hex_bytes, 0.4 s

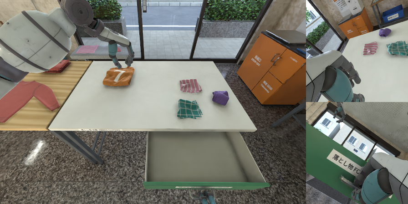R 224 691 31, 0 67 75, 0 -75 67, 0, tips 22 50 152, 29 70 154, 6 70 155. L -147 312 539, 0 100 0, -83 0 -56, 27, tips 21 -34 153, 30 -82 154, 5 -82 154. Base. Head 0 48. Camera 1373, 0 74 67, 100 0 0

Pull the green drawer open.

7FF7C27B4800800800FFF800800800800800800800800800800800800800800800C4C800800800800800800800800800800800800800800
